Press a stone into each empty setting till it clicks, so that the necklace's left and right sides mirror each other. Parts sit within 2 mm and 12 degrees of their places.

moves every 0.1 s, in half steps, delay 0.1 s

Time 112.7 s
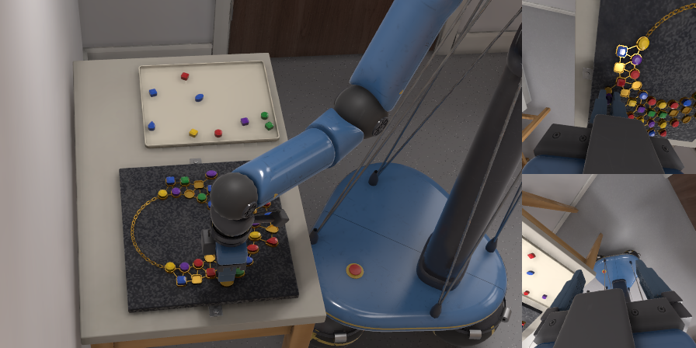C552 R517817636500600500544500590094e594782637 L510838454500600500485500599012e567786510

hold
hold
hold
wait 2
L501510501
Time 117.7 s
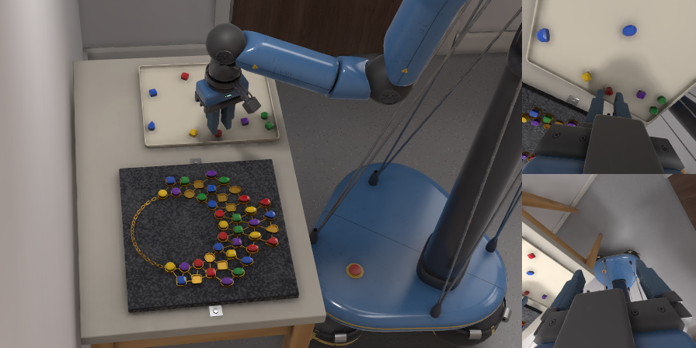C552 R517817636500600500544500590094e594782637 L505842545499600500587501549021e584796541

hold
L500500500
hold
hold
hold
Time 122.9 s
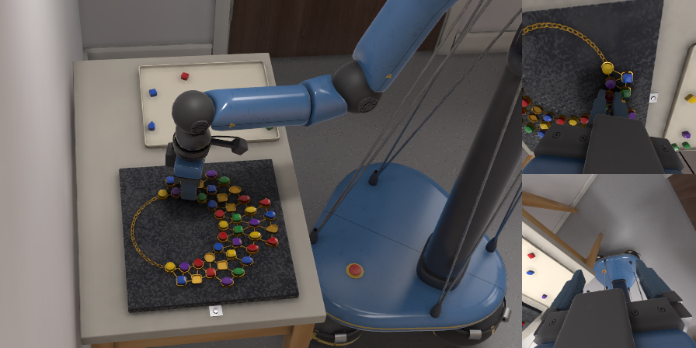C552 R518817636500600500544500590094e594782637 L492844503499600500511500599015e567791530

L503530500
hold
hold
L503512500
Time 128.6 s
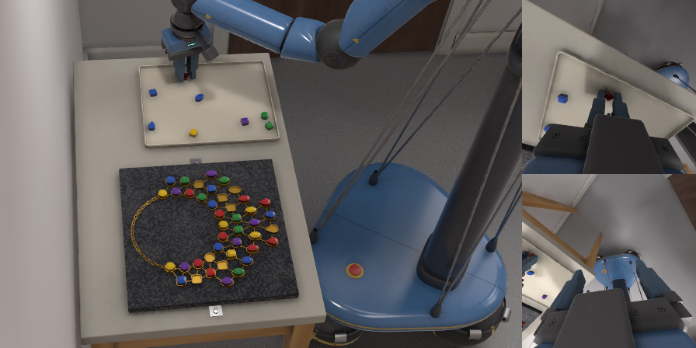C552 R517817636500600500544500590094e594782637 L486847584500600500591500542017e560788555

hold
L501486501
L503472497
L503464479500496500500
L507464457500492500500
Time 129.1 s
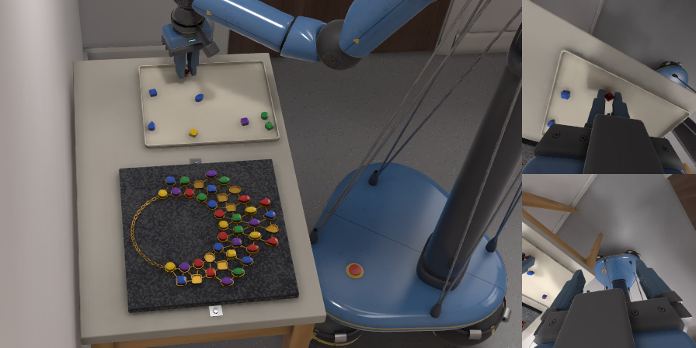C552 R517817636500600500544500590094e594782637 L486842582500600500590500543017e561789554

L510468433500488500500
L515476413499484499500
L515484402500480497500
L516492398500480500500
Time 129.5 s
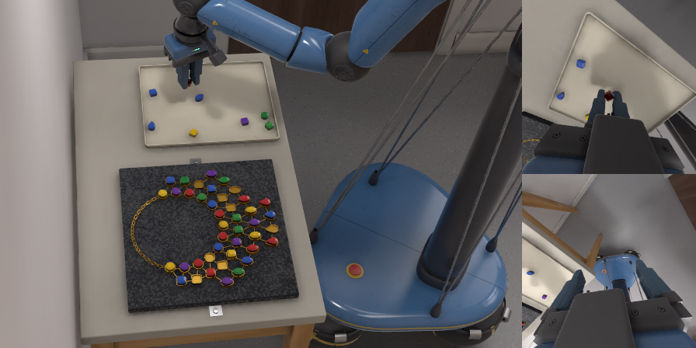C552 R517817636500600500544500590094e594782637 L489836564500600500584500554017e566791547

L516498398500480500500
L516500398499480499500
L516500398499480499500
L516500398499480501500
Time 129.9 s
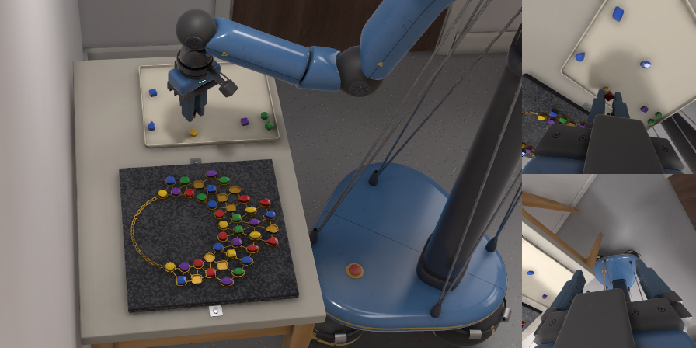C552 R517817636500600500544500590094e594782637 L492836541500600501575499566017e570793541

L517502396499482501500
L516502398499482499500
L513506403499482499500
L512508413497482500500
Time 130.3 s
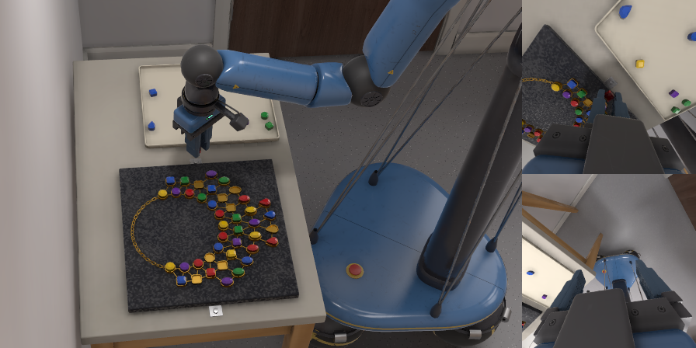C552 R517817636500600500544500590094e594782637 L496837519500600501565499576017e572793535

L509506435499486501500
L506504459500492500500
L502504480
hold
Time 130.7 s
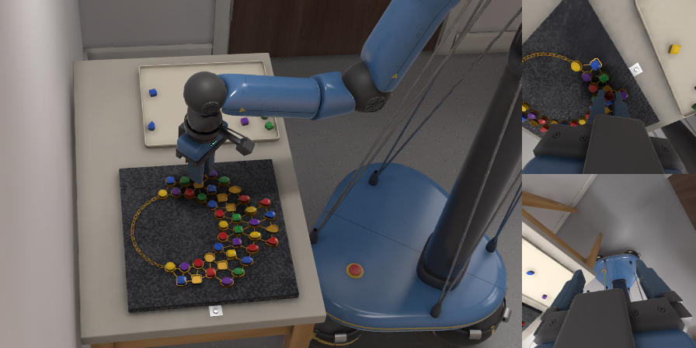C552 R517817636500600500544500590094e594782637 L497838509500600501559500580017e572793532

L501502501
hold
L500500500
hold
hold
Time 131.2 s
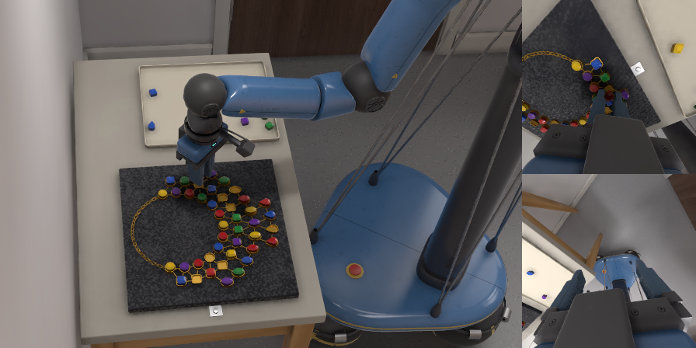C552 R517817636500600500544500590094e594782637 L497838509500600500559500580017e572793532

hold
L500510500
L500520500
L500520500
L500516500
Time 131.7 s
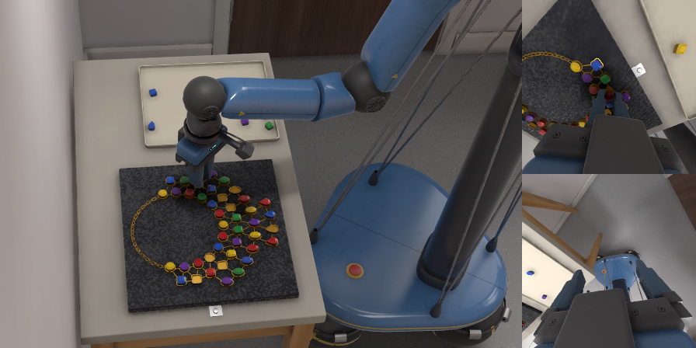C552 R517817636500600500544500590094e594782637 L497841509500600500559500580017e572793533

L500516500
L501518501
L500520500
L500530500
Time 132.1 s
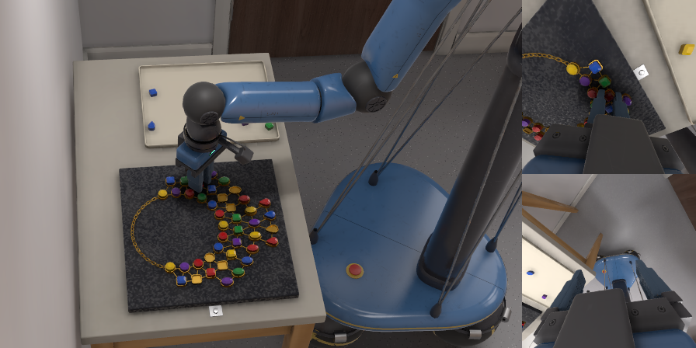C552 R518817636500600500544500590094e594782637 L497844509500600500559500580017e572793533

L501532499
hold
hold
hold
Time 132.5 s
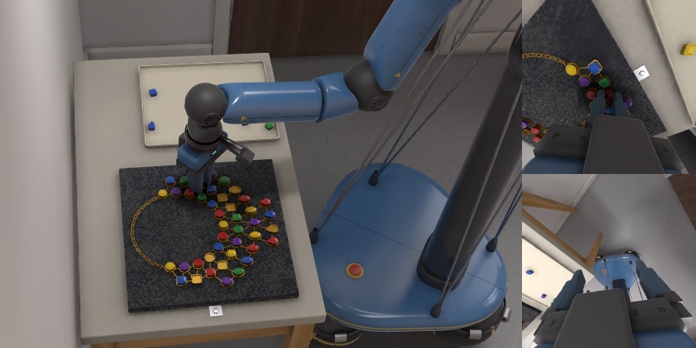C552 R518817636500600500544500590094e594782637 L497844509499600500559500580017e572793533

L503512500
L503500500499500499510
L501498501500500497503
hold
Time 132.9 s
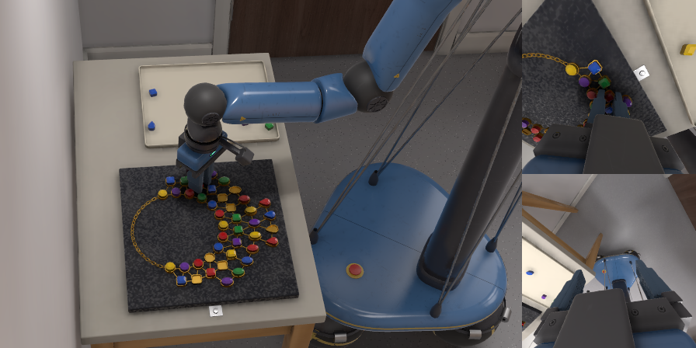C552 R517817636500600500544500590094e593782637 L497844509500600500560500580017e573793533

hold
hold
L500498497
hold
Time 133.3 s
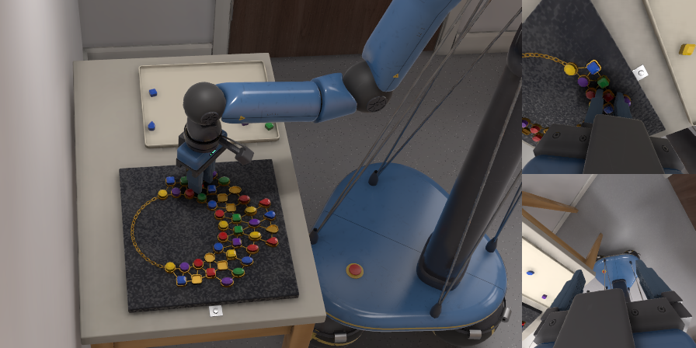C552 R517817636500600500544500590094e594782637 L497844509500600500559500580020e573793533

hold
hold
hold
hold
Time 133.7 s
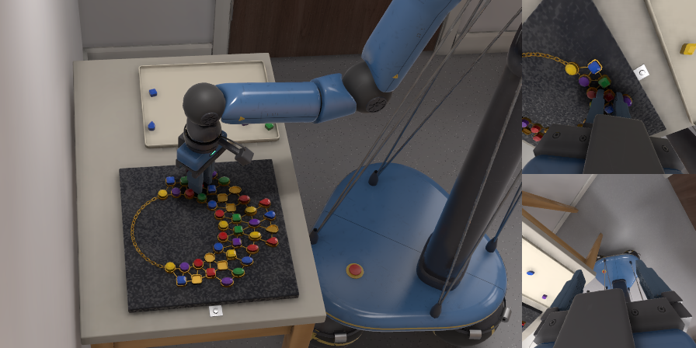C552 R517817636500600500544500590094e594782637 L497844509500600500559500580020e573793533

hold
L500488500
L501478501
L512478514500502500500
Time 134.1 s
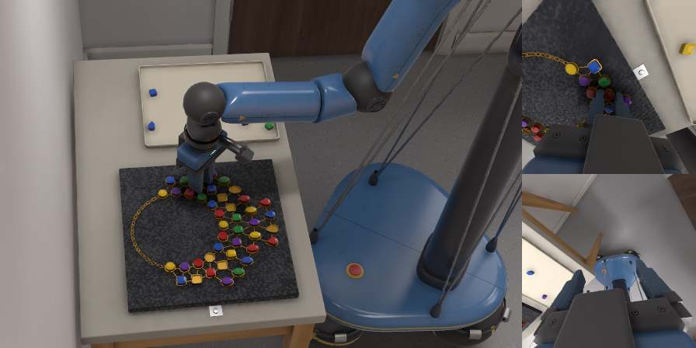C552 R517817636500600500544500590094e594782637 L497842509500600500559500580020e573793533

L525482529500504500500
L537484545500508500500
L549488559500510500500
L555492567500510500500
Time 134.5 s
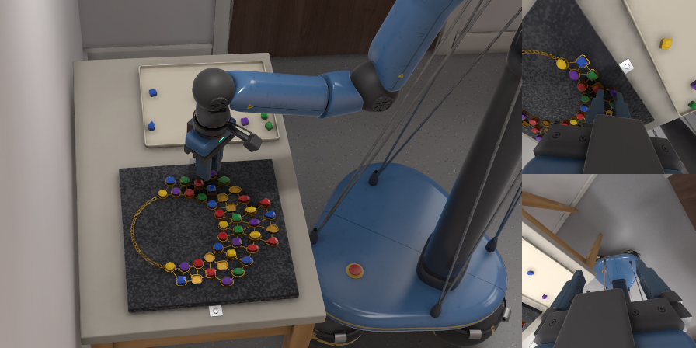C552 R517817636500600500544500590094e594782637 L502839515500600500562500578020e578795535

L556496569500510500500
L556500569501512499500
L556502569501512499500
L556504569500512500500
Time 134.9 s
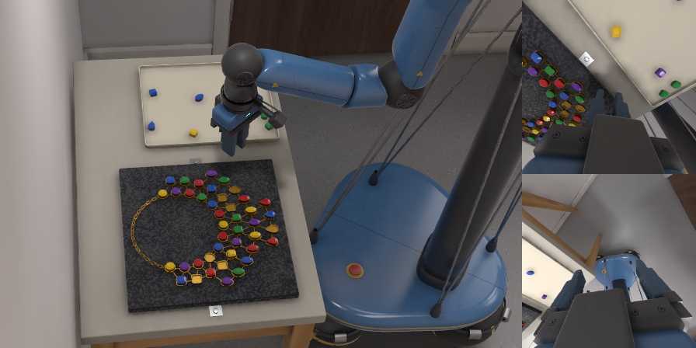C552 R517817636500600500544500590094e594782637 L516838532500600500569500572020e595797540

L555506567500512500500
L552510565503510500500
L547514558503508500500
L536514544500506500500
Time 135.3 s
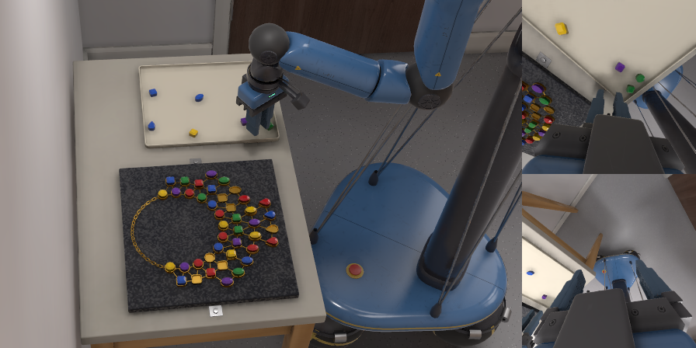C552 R517817636500600500544500590094e594782637 L528840546500600500575500566020e607796539

L524510527500506500500
L512506514
L503506506
hold
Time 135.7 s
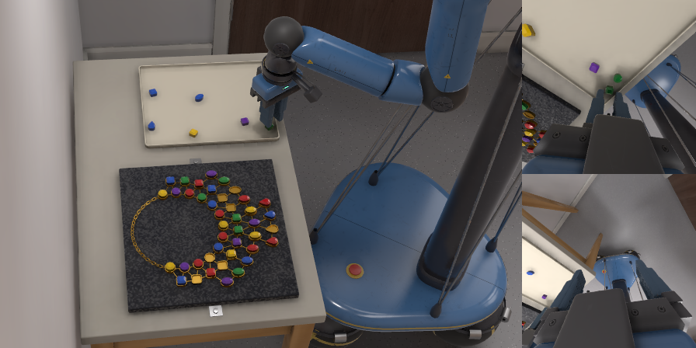C552 R517817636500600500544500590094e594782637 L532842552500600499577501564020e610796538

hold
hold
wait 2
L500508500
L500516500500502500500
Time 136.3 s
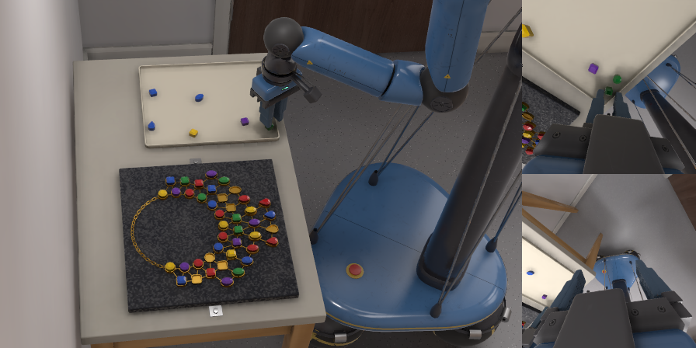C552 R517817636500600500544500590094e594782637 L532842552500600500577500564020e610796538

L501518499
L500516500
L500510500
L500506500
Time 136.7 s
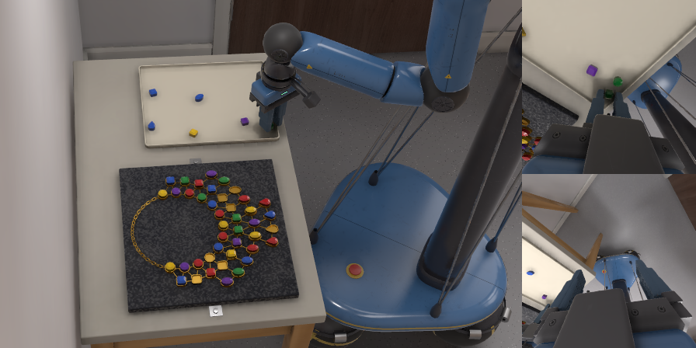C552 R517817636500600500544500590094e594782637 L532846552500600500578500563020e610796538

hold
L500502500500500500480
hold
hold
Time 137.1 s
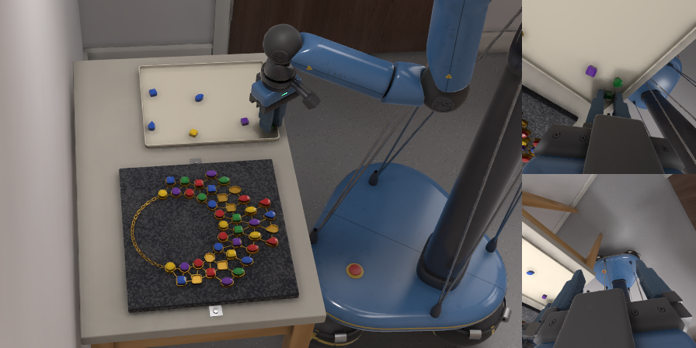C552 R517817636500600500544500590094e594782637 L532846552500600500578500563020e610796538

hold
hold
hold
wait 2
L499488499
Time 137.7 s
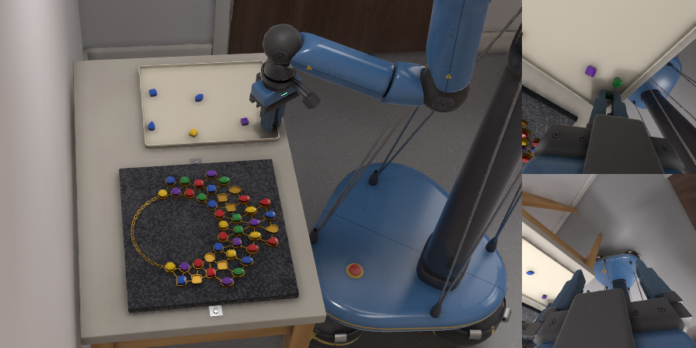C552 R517817636500600500544500590094e594782637 L532846552500600500578500563014e610796538

L498474496500498500500
L492466482500494500500
L487464464500490500500
L481468441500482500500
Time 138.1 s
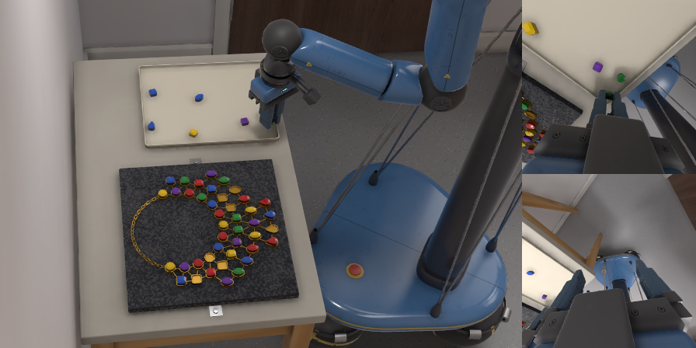C552 R517817636500600500544500590094e594782637 L530840547500600500575500566014e609796539

L475476425500476500500
L471484413499472499500
L470492409499472499500
L467498409499472499500
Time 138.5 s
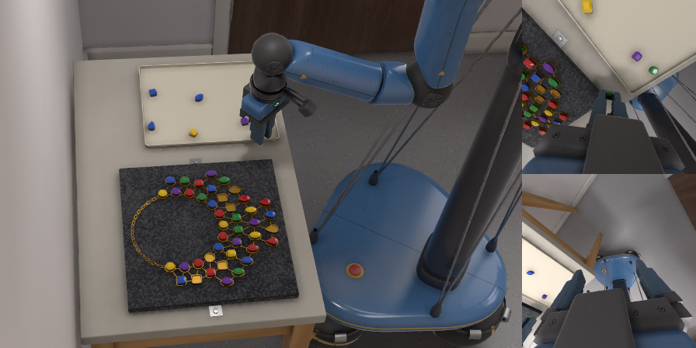C552 R517817636500600500544500590094e594782637 L524836529500600501560499580014e601797541

L467500409497472500500
L468500408499472501500
L470500409500472500500
L470500409499472499500
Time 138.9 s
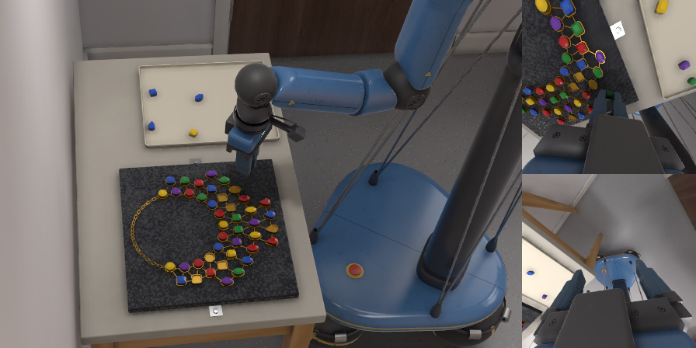C552 R517817636500600500544500590094e594782637 L517836509500600501542499591014e589796537

L468500408497472500500
L468500408499472501500
L467500409500472500500
L467498409500472500500
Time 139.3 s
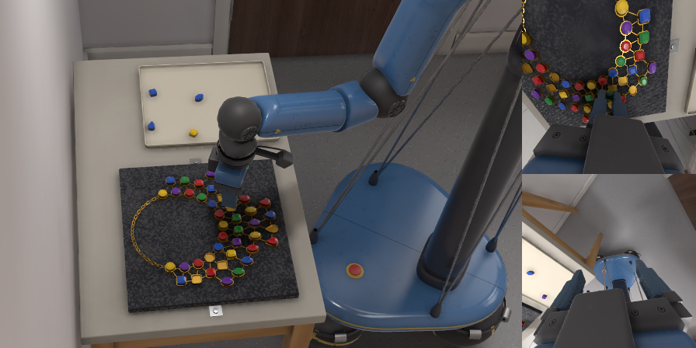C552 R517817636500600500544500590094e594782637 L510836489500600501521499598014e577794529

L470498409497472500500
L470500409497472500500
L470502412499472501500
L471504416499474501500
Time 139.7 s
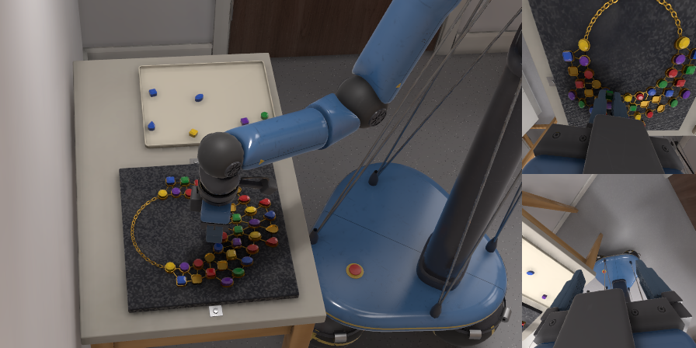C552 R517817636500600500544500590094e594782637 L503836469500600500500500600014e566788517

L475504425500476500500
L480502443500482500500
L487502464499488501500
L494502483
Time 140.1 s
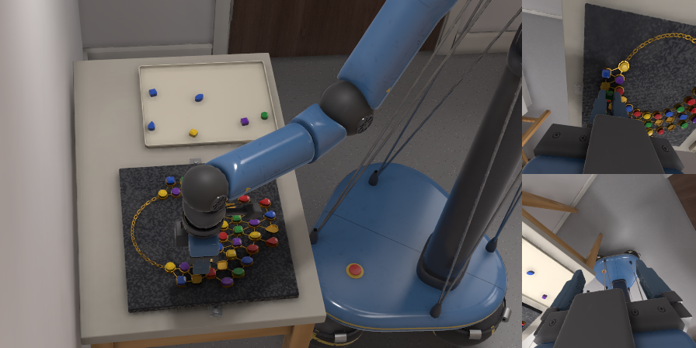C552 R517817635500600500544500590094e594782637 L498837456500600500486500599014e559782508

L498502496
hold
hold
hold
hold
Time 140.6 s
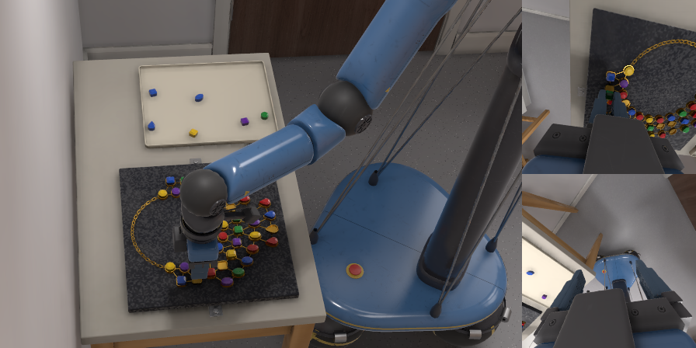C552 R517817636500600500544500590094e594782637 L498838455500600500485500599014e559782508

hold
L501510501
L501520501
L501522501
L500518500
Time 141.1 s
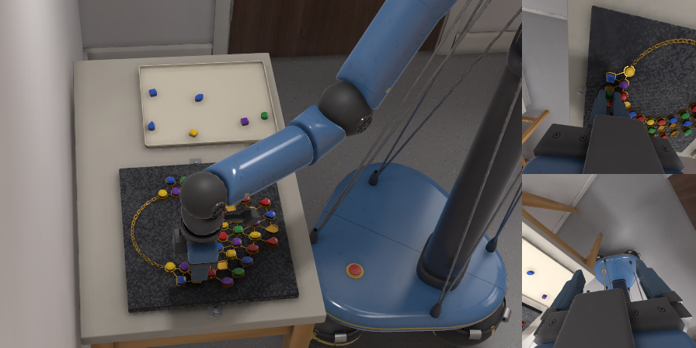C552 R517817636500600500544500590094e594782637 L498841455500600500485500599014e559782508

L500516500
L500516500
L500522500
L501534501
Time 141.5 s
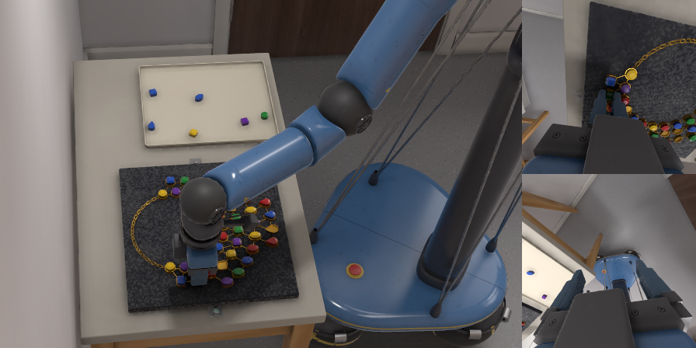C552 R518817636500600500544500590094e594782637 L498843455499600500485500599014e558781507

L501536501
hold
hold
L501528501
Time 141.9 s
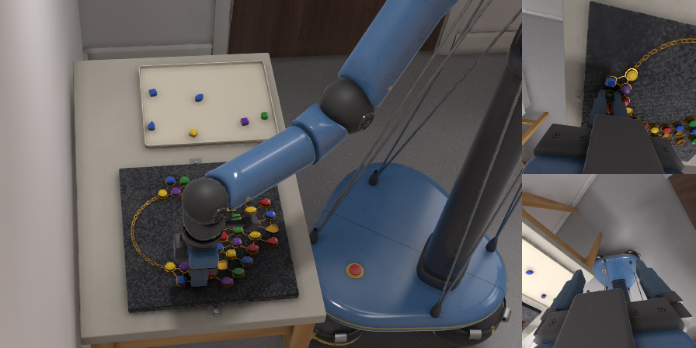C552 R518817636500600500544500590094e594782637 L498844455499600499485501599014e558782507

L501524501
L500512500
L501500499501500499510
L500498500501500499505
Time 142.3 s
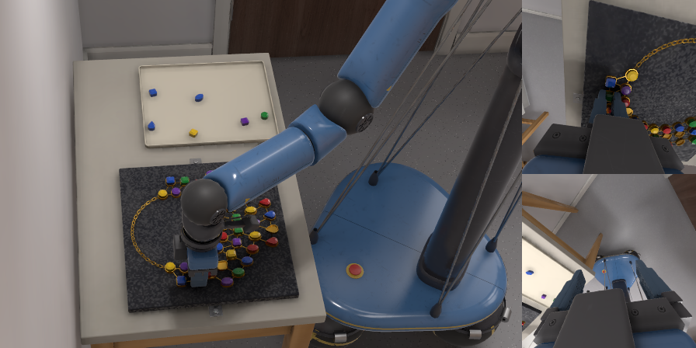C552 R518817636500600500544500590094e594782637 L498844455499600499485500599014e558782507

hold
hold
hold
hold
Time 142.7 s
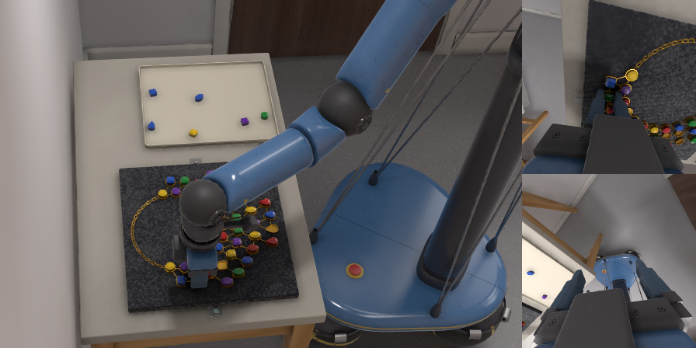C552 R517817636500600500544500590094e594782637 L498844455500600500485500599019e559782508

L500498500
L501488499
L503480503
L506478520
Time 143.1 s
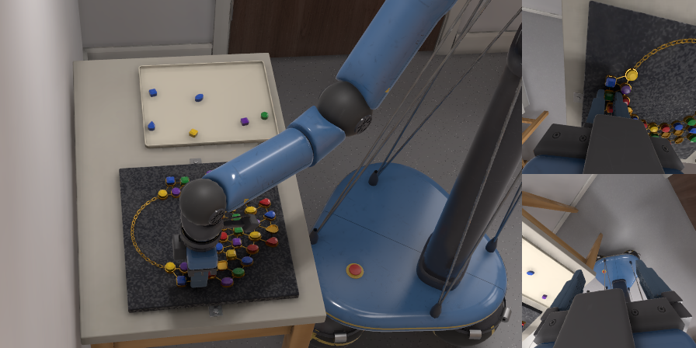C552 R517817636500600500544500590094e594782637 L498842455500600500485500599019e559782508

L511480541500502500503
L519484564500504500500
L526488584500504500500
L527492594501506499500
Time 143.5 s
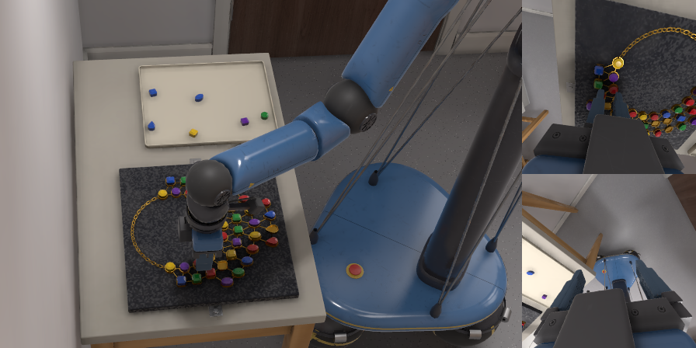C552 R517817636500600500544500590094e594782637 L501839463499600500487500599019e563786514

L529496598501506499500
L529500598500506500500
L529502598500506500500
L529500598501506499500
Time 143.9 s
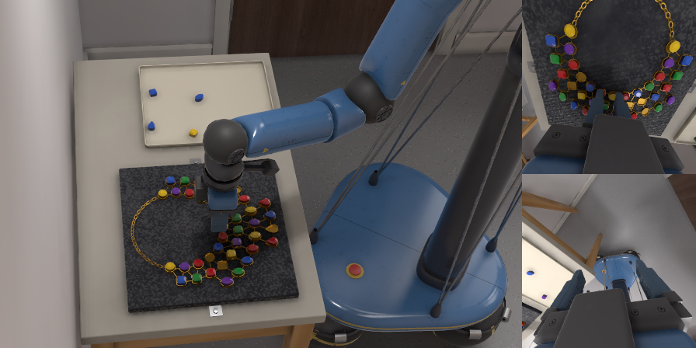C552 R517817636500600500544500590094e594782637 L508838487500600499492501600022e577794529

L529500598501504499500
L529500598500504500500
L529500598503506500500
L529500598503506500500
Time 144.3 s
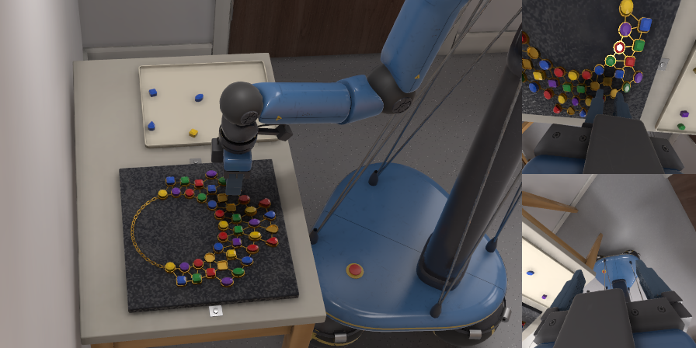C552 R517817636500600500544500590094e594782637 L514838509500600499495501600022e589796538

L529502598500506500500
L529502598500506500500
L528502597503506500500
L528504597503506500500
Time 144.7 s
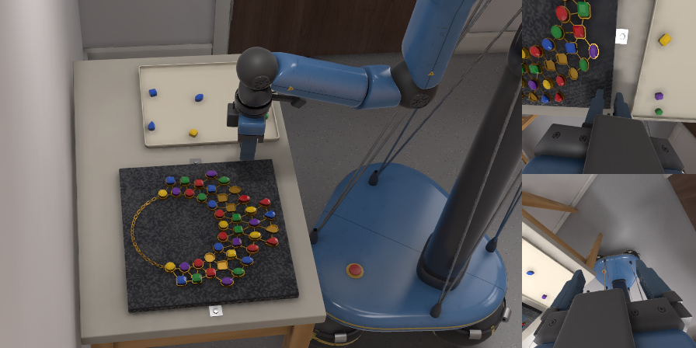C552 R517817636500600500544500590094e594782637 L521838531500600499500501600022e599797541

L528508597
L526514592501504499500
L523518584501506499500
L518516563
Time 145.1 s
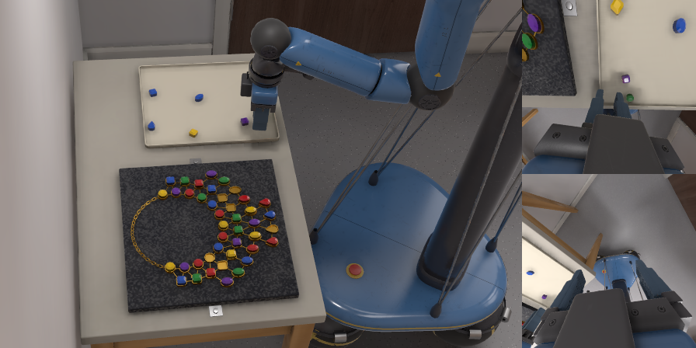C552 R517817636500600500544500590094e594782637 L527840551500600499504501600022e605796539

L511512541
L505508521
L500504506501502501500
hold
